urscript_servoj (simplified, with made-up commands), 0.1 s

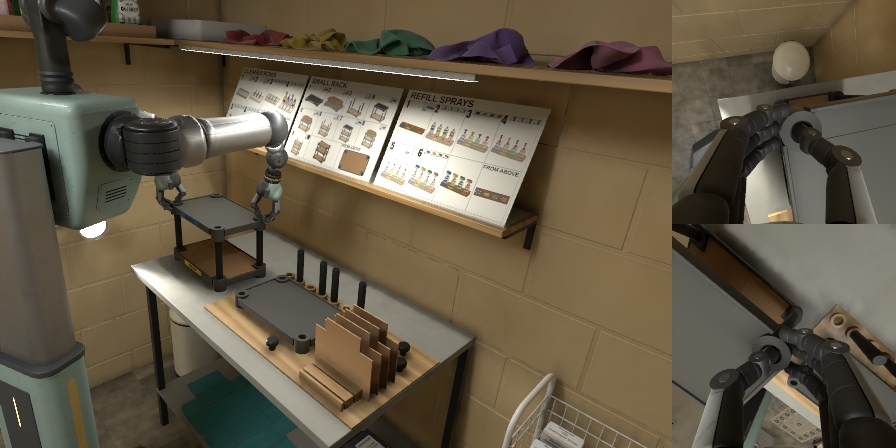R joints 93 18 -113 56 -64 24 -156, 674 -144 1021, 0 21 -98, 31 -93 -21, 13, tips 0 -14 145, 23 4 144, 0 16 147, -23 6 145. L joints 96 32 -114 90 -69 -13 -68, 626 235 1016, 26 16 -95, 79 -60 12, 11, tips 0 16 144, 23 -2 145, 0 -12 146, -23 -10 146. Torso joints 880. Base. Camera -656 -938 1619, 87 33 -37, 38 -92 6
right: servoj([1.6170, 0.3178, -1.9698, 0.9736, -1.1232, 0.4145, -2.7228])
right: rq_move(229)
right: set_thumb([0.000, -0.014, 0.145])
right: set_index([0.023, 0.004, 0.144])
right: set_middle([0.000, 0.016, 0.147])
right: set_ring([-0.023, 0.006, 0.145])
left: servoj([1.6731, 0.5557, -1.9862, 1.5687, -1.2040, -0.2285, -1.1925])
left: rq_move(234)
left: set_thumb([0.000, 0.016, 0.144])
left: set_index([0.023, -0.002, 0.145])
left: set_middle([0.000, -0.012, 0.146])
left: set_ring([-0.023, -0.010, 0.146])
set_torso([0.880])
set_base([0.000, 0.000, 0.0000])

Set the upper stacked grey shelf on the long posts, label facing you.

right: rq_move(211)
right: set_thumb([0.000, -0.020, 0.144])
right: set_index([0.023, 0.020, 0.145])
right: set_middle([0.000, 0.020, 0.146])
right: set_ring([-0.023, 0.020, 0.146])
left: servoj([1.6705, 0.5543, -1.9876, 1.5674, -1.2040, -0.2277, -1.1922])
left: rq_move(218)
left: set_thumb([0.000, 0.021, 0.144])
left: set_index([0.023, -0.006, 0.145])
left: set_middle([0.000, -0.015, 0.146])
left: set_ring([-0.023, -0.013, 0.146])
set_base([0.000, 0.000, -0.0001])
